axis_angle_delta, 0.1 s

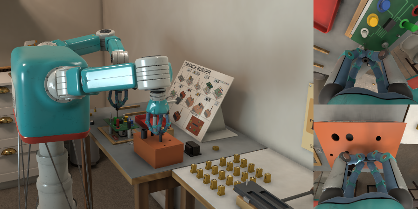R 358 -270 110, 1 0 -100, -63 -77 0, 10, tips 0 -11 121, 13 0 122, 0 12 122, -13 0 122. L 315 92 111, -5 5 -100, -13 -99 -4, 6, tips 0 6 121, 7 0 121, 0 -13 122, -13 0 122. Base. Camera -177 -1521 638, 37 88 -30, 92 -39 0

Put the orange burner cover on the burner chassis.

right position: -0.1 -0.1 0.0; gripper: 0.0; thumb: 0.0 2.2 -1.6; index: -3.2 0.0 -2.8; middle: 0.0 -3.5 -2.9; ring: 3.2 0.0 -2.8
left position: 0.0 0.0 -0.5; gripper: 0.0; thumb: -0.2 -1.6 -1.0; index: -2.5 -0.5 -1.9; middle: -0.4 3.6 -3.2; ring: 3.5 -0.4 -3.2
base: 0.0 0.0 0.0
